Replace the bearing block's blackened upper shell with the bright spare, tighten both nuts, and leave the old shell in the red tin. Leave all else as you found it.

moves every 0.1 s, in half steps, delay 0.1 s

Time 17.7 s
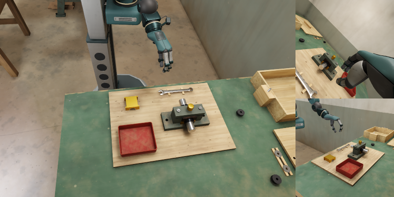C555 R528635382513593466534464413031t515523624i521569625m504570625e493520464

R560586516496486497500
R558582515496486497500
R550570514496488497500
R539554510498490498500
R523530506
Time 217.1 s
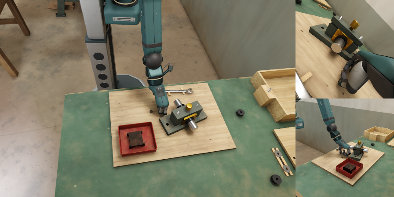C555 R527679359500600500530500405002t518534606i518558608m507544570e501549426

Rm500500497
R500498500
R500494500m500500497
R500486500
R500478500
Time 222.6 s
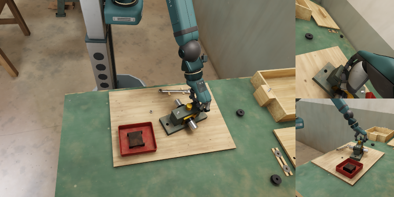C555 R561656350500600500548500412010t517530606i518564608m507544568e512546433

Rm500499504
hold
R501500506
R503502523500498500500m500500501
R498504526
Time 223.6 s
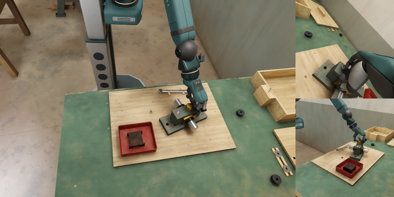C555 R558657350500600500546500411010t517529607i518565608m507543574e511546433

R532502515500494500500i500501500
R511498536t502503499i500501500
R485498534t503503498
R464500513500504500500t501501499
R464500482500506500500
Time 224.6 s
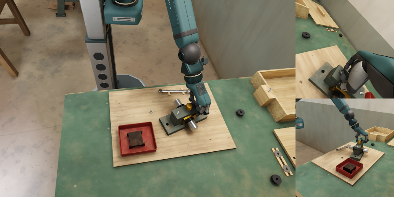C555 R561657348500600501547501412010t516529606i518563608m507543574e513548431

R485498532
R462500510500504500500
R464500484500506500500
R485502465
R515500466i500496498
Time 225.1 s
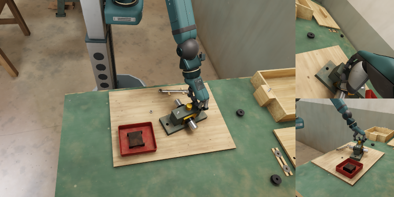C555 R559657352500600500547500412010t518530606i517567609m507543574e511545434

R536500487500496500500i500499499
R534500515500494500500
R511498536
R485500534t502502499
R464500511500504500500
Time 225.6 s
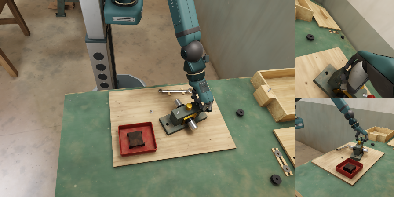C555 R563657352500600500549500413009t517529606i518564607m507543574e513547433

R466498483500506500500
R483502463i500496499
R513500466i501496499
R536500489500496500500i500499500
R534500517500494500500
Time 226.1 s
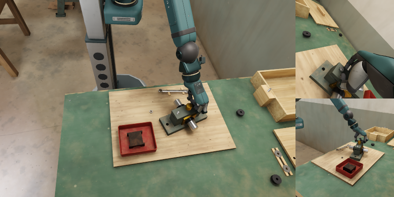C555 R560657348500600500547500412008t518530606i518564607m507543574e512548432

R513498536
R485498534
R464500511500504500500
R464498482500506500500
R483502463
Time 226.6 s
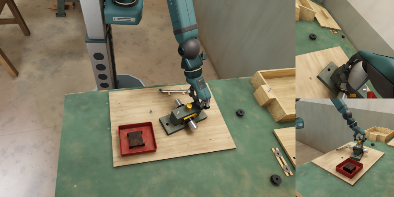C555 R561657353500600499549500413011t518530606i518568609m507543574e512545434

R515500466i501496498
R538502490500496500500i500499500
R534500517500494500500
R511498536
R485498534
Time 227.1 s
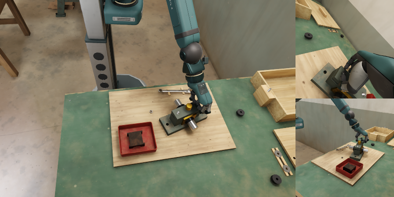C555 R563657350500600500549500413010t516528607i518564608m507543574e513548432

R464500511500504500500
R464498482500508500500
R483502463
R513500466500500500500i501495498
R538500490500496500500i500499499
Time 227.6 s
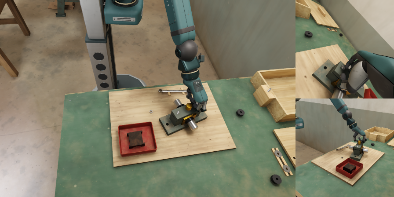C555 R558657350500600500546500411009t518530606i517565608m507543574e511546433

R534500517500494500500
R511498536i500501500
R485500534
R464500511500504500500
R464498482500506500500
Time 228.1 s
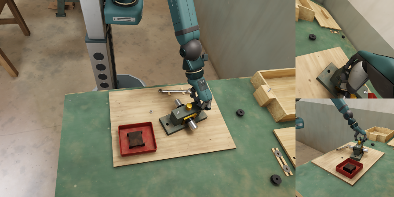C555 R562657353500600500549500413009t518530606i518564608m507543574e513545434

R483500463i500495499
R515500466i500495499
R538502490500496500500i500498500
R534500517500494500500i499500500
R511498536i500501500
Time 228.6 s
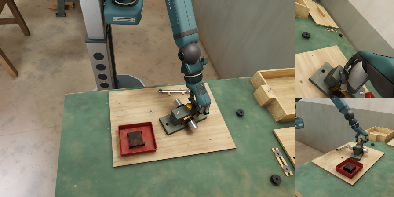C555 R562657348500600500547501412010t516528607i518563608m507543574e513548432

R485498534
R462500510500504500500
R459500490500508500500
R467502489i500495498
Ri500494498
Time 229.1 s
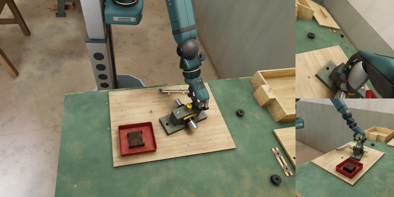C555 R559657352500600500547500412011t518530606i517569609m507543574e511545434

Ri500496499
Ri500499500
R501500494
R512500477
R523500467500498500500
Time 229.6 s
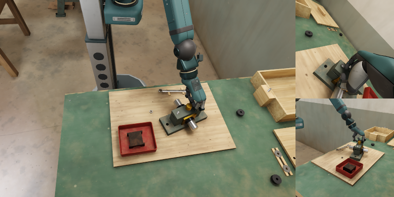C555 R557657352500600500546500411008t518530606i518563607m507543574e511545433

R535502483500496500500
R537500512500494500500
R517498535
R492498537
R465500517500504500500
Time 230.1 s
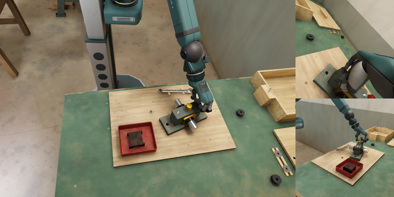C555 R564657351500600500549500413009t517530607i518563608m507543574e513547433

R461498488500506500500
R477502466
R506500462i500494498
R533500483500498500500i500498499
R539500512500494500500
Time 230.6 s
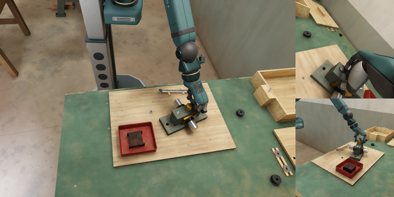C555 R559657348500600500547500411008t518530606i518564608m507543574e512547432

R517498535i500501500
R490498537
R465500517500504500500
R461500488500506500500
R477502466i500495499
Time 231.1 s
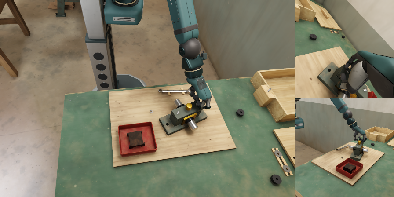C555 R562657354500600500549500413011t518530606i518568609m507543574e512545434

R508502463i500494498
R533500483500498500500i500498499
R537500512500494500500
R517498535i500500501
R490500537
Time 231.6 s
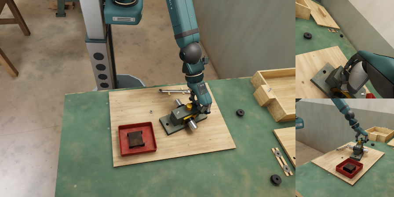C555 R563657349500600500548500412010t516528607i518564607m507543574e513548432

R465500517500504500500
R461498488500506500500
R477502466500506500500i500496498
R506502462i500494497
R533500483500498500500
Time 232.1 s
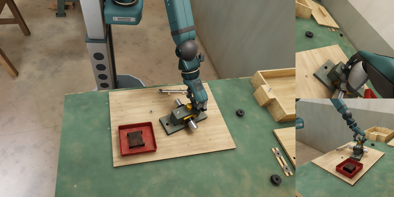C555 R558657350500600500547500412009t518530606i518565609m507543574e511546433

R537500510500494500500i500499500
R517498535i500500501
R490500539
R465500517500504500500
R461498488500506500500
